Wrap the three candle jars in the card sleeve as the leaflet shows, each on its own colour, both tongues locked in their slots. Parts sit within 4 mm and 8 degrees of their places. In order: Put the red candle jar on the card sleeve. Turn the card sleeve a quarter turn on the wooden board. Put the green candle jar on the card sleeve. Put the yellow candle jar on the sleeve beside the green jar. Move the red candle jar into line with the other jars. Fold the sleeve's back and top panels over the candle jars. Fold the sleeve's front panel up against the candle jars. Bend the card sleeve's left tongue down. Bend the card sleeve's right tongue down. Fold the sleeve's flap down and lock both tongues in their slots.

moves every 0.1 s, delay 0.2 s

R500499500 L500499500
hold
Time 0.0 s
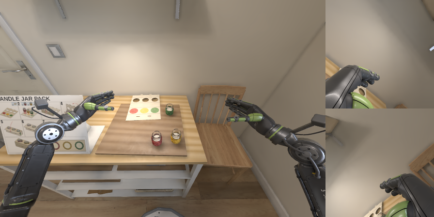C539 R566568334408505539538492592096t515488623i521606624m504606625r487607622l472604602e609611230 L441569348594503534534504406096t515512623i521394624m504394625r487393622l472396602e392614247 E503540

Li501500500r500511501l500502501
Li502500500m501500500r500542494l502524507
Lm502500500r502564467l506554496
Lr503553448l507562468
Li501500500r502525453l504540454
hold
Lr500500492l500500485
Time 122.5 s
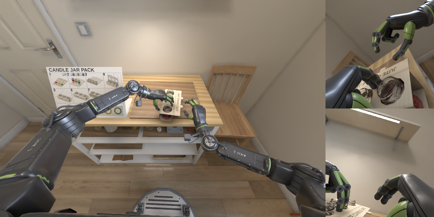C545 R532606360463543582511414550044t515518624i524577625m506577625r490540566l479539560e610596268 L501615367535594507408535483073t515497625i523410626m506408625r490460566l478461560e413576306 E502546

R496491512504489488500 Li500499499m499512500
R494491514504489488500
R494492514504491490500
R495495511503493493500 Li500500501
R496497506502495495500 Lm499512500
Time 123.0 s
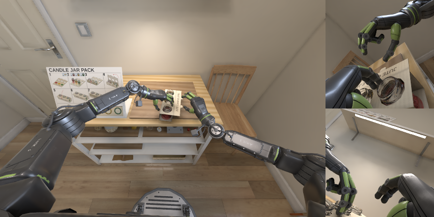C545 R530602368457546577482411543047t515516624i524577625m506577625r490540566l479539560e612589272 L501615367535594507408535483073t515497625i524409625m506409625r490460566l478461560e413576306 E502546

R498499502
R499499500500500500500
hold
hold
R498503502
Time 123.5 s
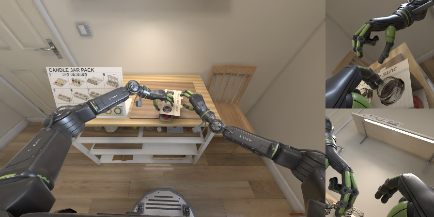C545 R529601369455547576476412540047t515516624i524577625m506577625r490540566l479539560e612588273 L501615367535594507408535483073t515497625i524409626m506409625r490460566l478461560e413576306 E502546

R496509504500498500500
R495511504
R497510502
R498509500
R498509500
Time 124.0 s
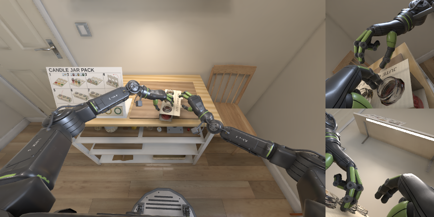C545 R527605371454547575476412540046t515517624i524577625m506577625r490540566l479539560e609591274 L501615367535594507408535483073t515497625i524409626m506409625r490460566l478461560e413576306 E502546

R496509501t499498500
R493509501
R491507501t499496501 Lm500511501
R490503501e495502506
R490500501t501498501
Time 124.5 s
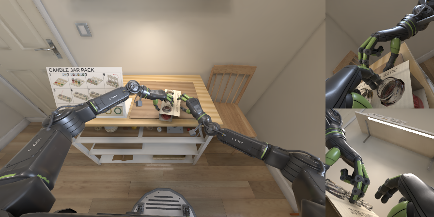C545 R526610371454547575476412540045t514517624i524577625m506577625r490540566l479539560e608593275 L501615367535594507408535483072t515497625i524409626m506410625r490460566l478461560e413576306 E502546

R491496502
R492493501t502501500
R494490501
R496492500t502502499 Lm499510501
hold
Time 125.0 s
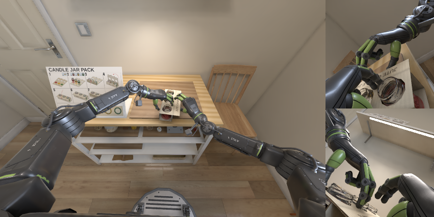C545 R521608372454547575475412540049t514513625i524577625m506577625r490540566l479539560e605593277 L501615367535593507408535483072t515497625i524409626m507410625r490460566l478461560e413576306 E502546

R503501499t503504499 Lm499509500
R509506498t503505500
R516504502500501500500
R522497510500503500500t501503500 Lm499509500
R520491520500505500500t499500500
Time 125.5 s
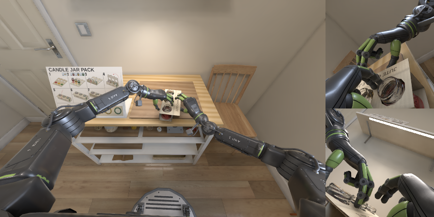C545 R524609371454547575476412540047t516516624i524577625m506577625r490540566l479539560e606593276 L501615367535593507408536483073t515497625i524409626m507410625r490460566l478461560e413576306 E502546

R514487530500506500500
R506487533500505500500e489494518
R500490531t499499500
R498496522
R498505510
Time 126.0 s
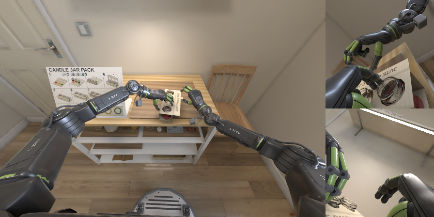C545 R531603387460546579479411542046t516517624i524577625m506577625r490540566l479539560e603590282 L501615367535594507408535483073t515497625i524409626m507410625r490460566l478461560e413576306 E502546

R499510503 Lm499508501
R498511500
R497509500
R495509500t500498501
R492508501t500497501
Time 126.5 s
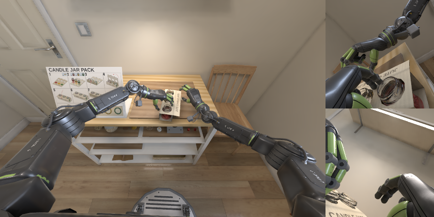C545 R531607390460546579479411542045t515518624i524577625m506577625r490540566l479539560e600591284 L501615367535594507408535483073t515497625i524409626m506409625r490460566l478461560e413576306 E502546

R490506501t501497501
R490502501 Lm499508500
R490497501
R491493501
R493490501
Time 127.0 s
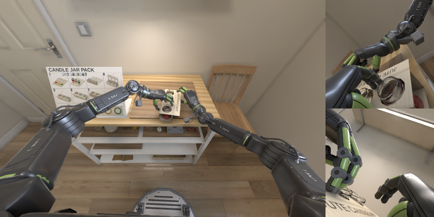C545 R526610391460547579479412542048t514514625i524577625m506577625r490540566l479539560e597594285 L501615367535594507408535483073t515497625i524409626m507409625r490460566l478461560e413576306 E502546

R496491500t502501499
hold
R503501499t503504499
R509506498t503502500i500503500m500503500 Lm498508501
R515505495499501501500t502495500i500508500m500508500
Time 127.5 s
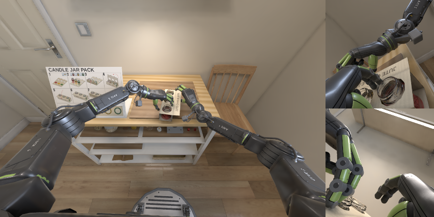C545 R525608391460546579479411541049t515513624i524577625m506577625r490540566l479539560e596594286 L501615367535594507408535483073t515497625i524409626m506410625r490460566l478461560e413576306 E502546

R518500491497503503500t500493500
R515493486496505507500t499494500 Lm499508501
R509489482495506511500
R505488481494507513500
R502489480493508513500t499500500
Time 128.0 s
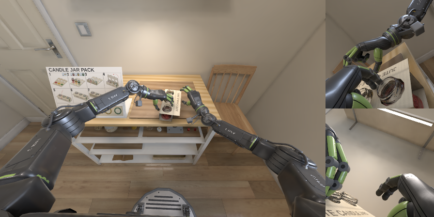C545 R532607385460547579492412548062t516508624i524585625m506585625r490540566l479539560e602595279 L501615367535594507408535483073t515497625i524409626m506409625r490460566l478461560e413576306 E502546

R499490479493508513500
R497492480494508513500e504501494
R495493480494508513500e501503496
R493494480493508513500e498506497
R492495483494506511500e496507498
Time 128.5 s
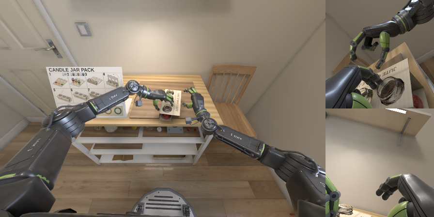C545 R532602374461547579521421557062t515508624i524585625m506585625r490540566l479539560e605596275 L501615367535594507408535483073t515497625i524409626m506409625r490460566l478461560e413576306 E502546

R494496488496505508500e495506498
R497498493498503505500e497504499
R499499497499501502500 Lm500509501
hold
hold
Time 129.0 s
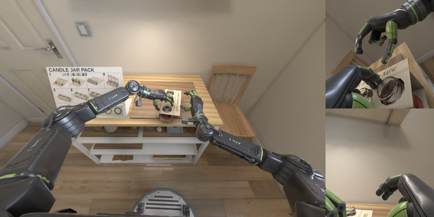C545 R529601368460547579535429560062t515508624i524585625m506585625r490540566l479539560e604598274 L501615367535594507408535483073t515497625i524409626m506409625r490460566l478461560e413576306 E502546

Lm499510501
hold
R499499500
R498499500
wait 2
Lm499511500
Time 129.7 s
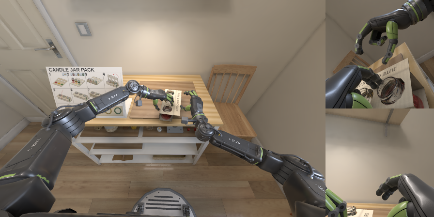C545 R529601368460547579535429560062t515508624i524585625m506585625r490540566l479539560e604598274 L501615367535594507408535483073t515497625i524409626m507408626r490460566l478461560e413576306 E502546

R499505499
R498512498
R497513498
R496511499
R495510500 L498509499m499510500
R494510501
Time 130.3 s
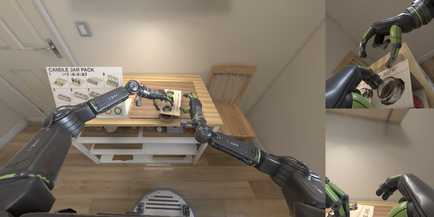C545 R528605368460547579535429560061t515509624i524585625m506585625r490540566l479539560e602601273 L501615367535594507408535483073t515497625i524409626m506410625r490460566l478461560e413576306 E502546

R492509501t500496500 L499509499
R490509502t500495501
R489508502t500494501 L500509499m500506501
R489507502t500492501e491504505 Lm501503502
R493506502t499491500e494502504 Lm501499503
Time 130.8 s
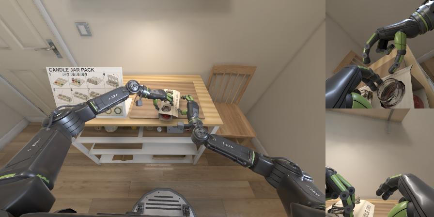C545 R525609368460547579535429560057t516513624i524585625m506585625r490540566l479539560e598604274 L501615368534594508408535483069t515497625i524409626m505416624r490460566l478461560e413576306 E502546

Rt500490500e496502502 Lm501496503
Rt500490499 Lm502494503
Rt500490499 Lm502492503
Rt500489499 Lm502491503
Lm502490503
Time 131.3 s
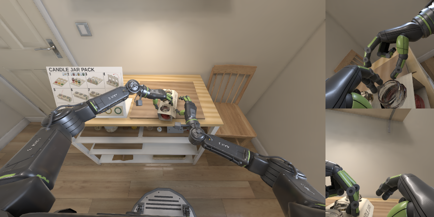C545 R523611369460547579535429560059t515511625i524585625m506585625r490540566l479539560e597604275 L501615368534594508408535482069t515497625i524409626m506417624r490460566l478461560e413576306 E502546

Rt500489500 Lm501489503
Rt501489500 Lm501488502
Rt501489500 Lm501489502
Rt502489499 L503509497m501490501
Lm500491501
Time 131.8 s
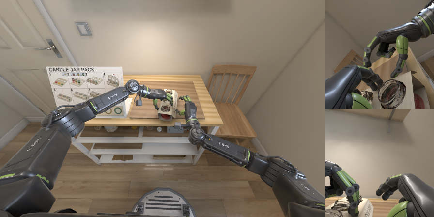C545 R523611369461547579535428560061t513509624i524585625m506585625r490540566l479539560e598604275 L501615368534594508408535482072t515497625i524409626m507411625r490460566l478461560e413576306 E502546

R498501499500500501500t503490499
Rt504490500
L502508498m499494502
Rt505492500 L502506498i500502499m499499501
R497501498 L504505498m499502501
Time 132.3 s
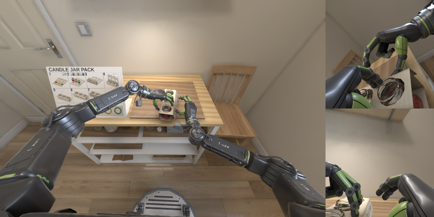C545 R523611369461547579536428560064t513506624i524585625m506585625r490540566l479539560e597604274 L501615367534594507408535482077t515497625i524408626m507402626r490460566l478461560e413576306 E502546

Rt505494499 L506504498m499504500
R497500498t505495499 L505502497m500505500
R498498499 L504500497t500501500i500504501m500497500
R498497499t504496500 L504498497t501493501i500507501m501500500r500500499l501499499
R497496498t504497500 L504496497t501491501m500501500r500500497l501499498
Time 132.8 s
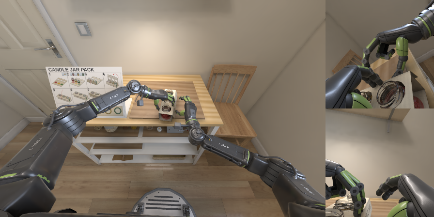C545 R523611368461547579536429560065t515505624i524585625m506585625r490540566l479539560e597604274 L503615367533594507408534482076t514498625i524410625m506404626r490460566l478461560e414575306 E502546

R497496498t504498500 L503496497t502488500i500505500l501500497
R498495498t505499500 L503496497t502487500i500505500m500503499r500500497l500500497
R498495498 L504496497t502486500i500505500r500500497
Rt506501500 L504496498m500502500l500500498
Rt506501501 Lr500500497l500499498
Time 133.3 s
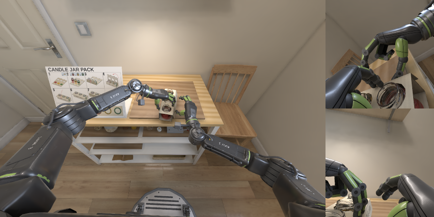C545 R523610368461547579536429560066t514504624i524585625m506585625r490540566l479539560e598604274 L504614366532595506407533482072t513498624i524416625m506406626r490460563l479461557e414574307 E502546

Rt507501501 Lt502490501i500501500m500499500l501499498
Rt507502501 Lt502493501i500499500m500498500r500499497l501499498
L503498498t502495501m500496500l500499498
Rt507502500 Lt502496500i500498500
Rt507502500 Lr499499501l500500501
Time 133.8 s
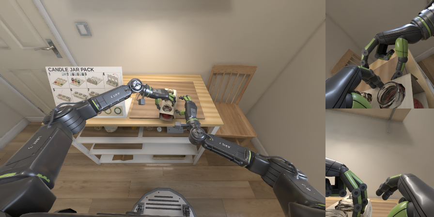C545 R523610368461547579535429560065t514506624i524585625m506585625r490540566l479539560e598604274 L504614366532595506407532482071t513498624i524417625m506406626r490460559l479460554e415574307 E502546

Lt503490501i500501500m500501500
Lt503485501i500504500m500504500r500499500l501500500
Lr500499498l500500498
L502497499500500499500i500502500
L503497499501500497500t503492501i500498500r500501502l501500501
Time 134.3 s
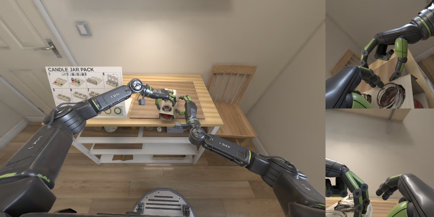C545 R523610368461547579536429560062t515509624i524585625m506585625r490540566l479539560e598604274 L504614366532595506407532483073t513499624i524417625m506406626r490458559l479459553e415574307 E502546

L503496499501500495500t502499500i500491500m500499499r500503504l501503503
R497497499 L502495498501500494500t502502500i500488500r500500505l500502506
Rt506498500 L500496498501500494500r500500504l500501503
R497496499 L499497498501500494500t503498501r500500504l500500502
R498496499t505497500 L500496498501500495500t504495501l501500502
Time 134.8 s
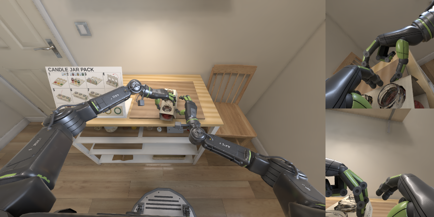C545 R523609368461547579536429560061t515510624i524585625m506585625r490540566l479539560e598604274 L504613366537593507409538483079t513503624i524410626m506406625r490460561l479461555e414576306 E502546

R498496499 L500497498t504494501r500500502
R498497499t503496500 Lt505493501
R498497499500500500500 Lt505492501r500500501l500500501
R498497499t502496500 Lt505492502
Lt505491502
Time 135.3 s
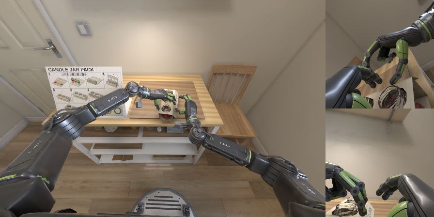C545 R523608368461547579536429560060t518510624i524585625m506585625r490540566l479539560e598604274 L504613366543590509411543484084t513505624i524406626m506406625r490460566l479461559e413579304 E502546

Rt501496501 Lt504491502
Lt504490501
Rt501496500 Lt504490501
Lt505489501
Rt501495500
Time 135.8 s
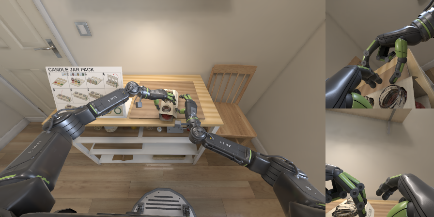C545 R523607368461547579536429560061t516509625i524585625m506585625r490540566l479539560e598603274 L504613366542590509411543484082t514503624i524406626m506406625r490460566l479461559e413579304 E502546

Rt501495500
Lt504490501
R499500499 L504498499499499502500t504490501
R500500499 L504498499499499504500t504490501
R502500499t502495500 L504498498499500504500
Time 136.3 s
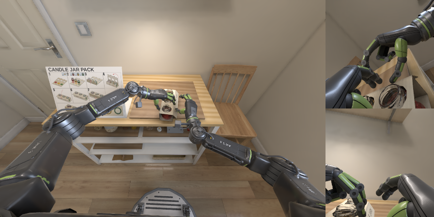C545 R523607368461547579536429560061t515509625i524585625m506585625r490540566l479539560e598603274 L504613366541591508411542483081t515502624i524406626m506406625r490460566l479461559e413578305 E502546

R503500498t502495500 L504498498499500504500t504490501
R503499498 L504499499499500503500
R503499498 Lt503492500
R504499498t501495499 L502498498500500501500
R504499498 Lt501494500
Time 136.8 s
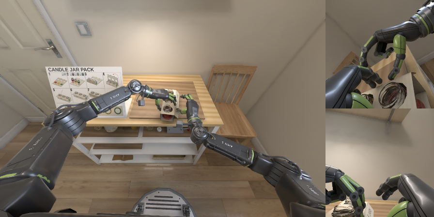C545 R525607368461547579536429560062t515508625i524585625m506585625r490540566l479539560e599603273 L505614366535593507408536483078t517499625i524406626m506406625r490460566l479461559e414575306 E502546

R503499499 L501497499t500495501
R502499499 Lt499497501
R502499499
R502498499 Lt498498500
Rt499498500 Lt498498500
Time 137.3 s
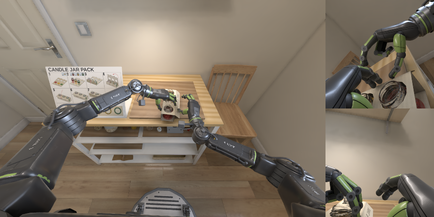C545 R527607367461547579536429560064t516506624i524585625m506585625r490540566l479539560e601602272 L505614366534594507408535483076t517497625i524406626m506406625r490460566l479461559e415575306 E502546

Rt499499500 Lt498499500
Rt499500501 Lt499500500
Rt498501501
Lt499501500
Rt499501500 Lt499501499
Rt499501500 Lt499502499
hold
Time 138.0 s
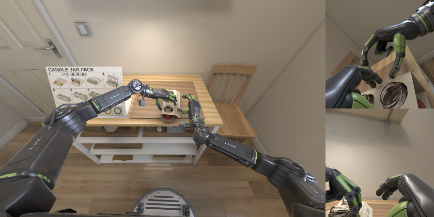C545 R527607367461547579536429560064t515507625i524585625m506585625r490540566l479539560e601602272 L505613366534594507408535483077t515498625i524406626m506406625r490460566l479461559e415575307 E502546

L498499499t500502500
hold
L498499500
Rt500500499
L500499499
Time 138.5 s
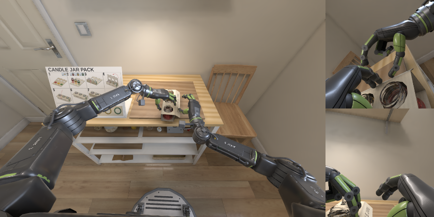C545 R527607367461547579536429560062t515508625i524585625m506585625r490540566l479539560e601602272 L505613366534594507408535483080t515501624i524406626m506406625r490460566l479461559e414575306 E502546

Rt500499499
hold
hold
R499500499t500498500 L499499499t500497500m500502500
R500501499e500498502 L499500498t501490501i500504501m500505501r500500499l500499499
R500502499t500497501 L500500498t500496500i500501500m500502500r499500500l500499500
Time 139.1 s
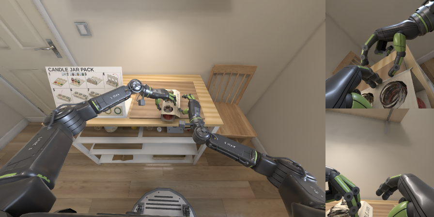C545 R527607367461547579536429560061t515509624i524585625m506585625r490540566l479539560e601602272 L505614366534594507408535483080t515501624i524406626m506406625r490460566l479461559e414575306 E502546

L502500499t500489500i500506500m500506500r500500498l500499499
R499503499t499496501 Lt500499500i500498500m500501500r500500501l500500501
L502499499t500502500i500501500m500500501
R498504500t498495500 Lr500500501
R498504500t498494499 L502500499m501499500
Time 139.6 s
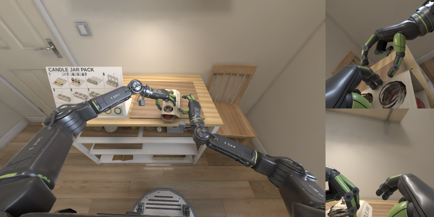C545 R528608367461547579536429560059t516511625i524585625m506585625r490540566l479539560e601602273 L505614366534594507408535483071t515496625i524408626m506410625r490460566l478461559e415575307 E502546

R497504500t498493499 L502500499t501496500i500498500m500502500
R497503500t498492499 Lt501491500i499500500m500504499r500500498l501500498
R496502500t498492500 L501500499t501485500i500503500m500507499r500500497
R496501499t499492500 Ll501500497
R496501499 L502499499t501491501i500501500m500501500r500500497
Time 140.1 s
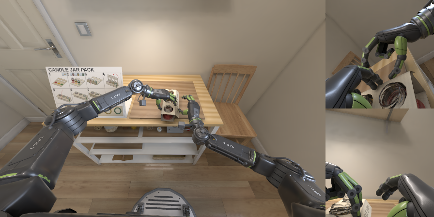C545 R527609368461547579536429560061t514510624i524585625m506585625r490540566l479539560e600603273 L506614366534594507408535483072t514497624i523409626m506412625r490460565l479461559e415575307 E502546

R496501499t503493500 L503498499500500499500t501502500i500498500m500493501r500500502l500500502
Lt501503500m500492501r500500502l500500502
Rt505494500 Lt501502500m500495501
Rt505494500 Lm500499500r500500501l500500501
Rt505494500
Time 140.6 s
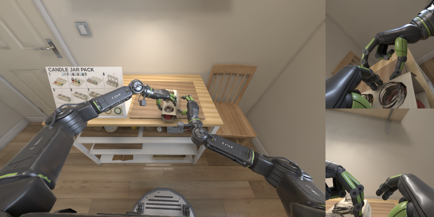C545 R526609368461547579536428560062t512508624i524585625m506585625r490540566l479539560e600603273 L506614366535594507408535483074t514499624i523410626m506409625r490460565l479461559e415575307 E502546

R499499499500500500500 L499499499
Rt505494500 Lt502496501
L500499499
Lt502495501
hold
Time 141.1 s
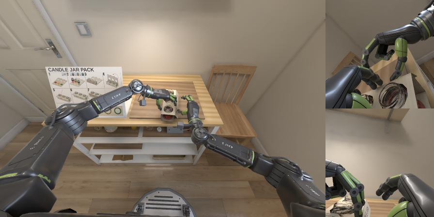C545 R526609368461547579536428560063t515507624i524585625m506585625r490540566l479539560e600603273 L506614366535594507408535483075t514500624i523410626m506409625r490460566l479461559e415575307 E502546

Rt504495500 Lt502494501
R496499497 L501500499
R495499496500499501500t504496500 L502500499t503493500
R495500497
R496500498 Lt503492500
hold
Lt503491501
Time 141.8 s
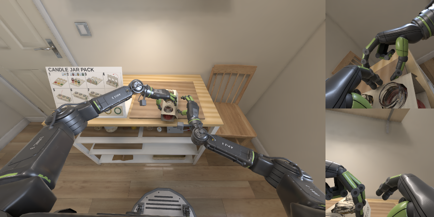C545 R526609367461547579536428560062t515508624i524585625m506585625r490540566l479539560e600603273 L506614366534594507408535483075t515500624i523410626m506409625r490460566l479461559e415575307 E502546

hold
R498501498
R499503498 L501499498t503490501
R500504498
R501505498
R501506499 L502498498500500498500
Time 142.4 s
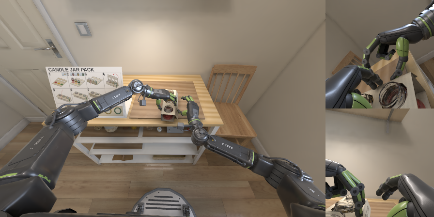C545 R526610367461547579536428560061t516510624i524585625m506585625r490540566l479539560e600603272 L506614366534594507408535483074t515498624i523410626m506409625r490460566l479461559e415575307 E502546

R501507499t501492499 Lt503491501
R500507499 L501499499
R499506499t500492499 Lt503491500
R498505499t500492500
R498504499t500493500
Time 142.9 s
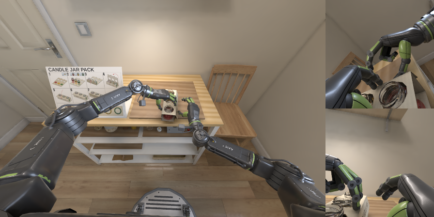C545 R527613367460547579536429560061t517509624i524585625m506585625r490540566l479539560e600604271 L506614366535593507408536483072t515496625i523410626m506409625r490460566l479461559e415575307 E502546

Rt500494500 Lt502493500
Rt500496500
R498499499t500497500 Lt501495501
R498498499
R498497499
R499496499t501498500 Lt501495500
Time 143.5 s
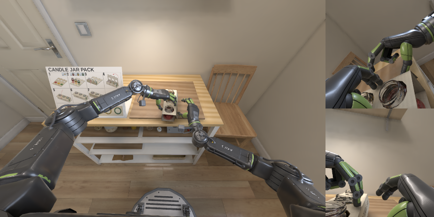C545 R527614367460547579536429560063t515507624i524585625m506585625r490540566l479539560e600605271 L506614366535593507408536483071t516496625i523410626m506409625r490460566l479461559e415576307 E502546

R499496499
R499496499 Lt501495500
Rt503499500
Rt504500501 Lt501496500
hold
